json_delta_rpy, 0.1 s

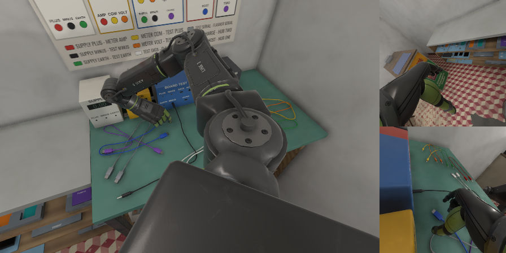R 367 -486 33, 3 -31 -95, -99 -13 1, 51, tips 15 2 124, 15 92 126, 6 44 74, -10 40 66, -21 39 59. L 332 326 258, 0 0 -100, -100 0 0, 96, tips 15 12 123, 21 -106 124, 4 -106 125, -13 -107 122, -28 -104 102. Base. Head -67 50. Camera 52 -71 576, 26 -60 -76, -92 -39 0

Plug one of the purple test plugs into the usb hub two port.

{"right": {"position": {"x": -0.2, "y": 0.2, "z": 4.0}}}
